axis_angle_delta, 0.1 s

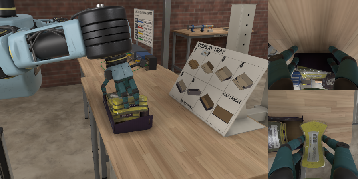R 405 -160 136, 19 -22 -96, -7 -97 21, 32, tips 19 -23 131, 19 26 131, -19 26 132, -19 -26 132. L 436 183 26, -3 -45 -89, 100 -7 0, 79, tips 18 48 131, 19 -48 131, -19 -48 131, -19 49 131. Base. Camera 190 -857 460, 29 89 -36, 95 -32 -1

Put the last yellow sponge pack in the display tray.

right position: 0.4 4.6 -1.7; rotation: -1.00 0.10 0.00 6.8; gripper: 1.7; thumb: 0.0 0.3 -0.1; index: 0.0 -0.4 -0.1; middle: 0.0 -0.5 -0.1; ring: 0.0 0.5 -0.1
left position: 0.1 0.1 -0.1; rotation: -0.99 -0.11 0.04 0.1; thumb: 0.0 0.0 -0.1; index: 0.0 0.0 0.0; middle: 0.0 0.0 0.0; ring: 0.0 0.0 0.0
base: 0.0 0.0 0.0
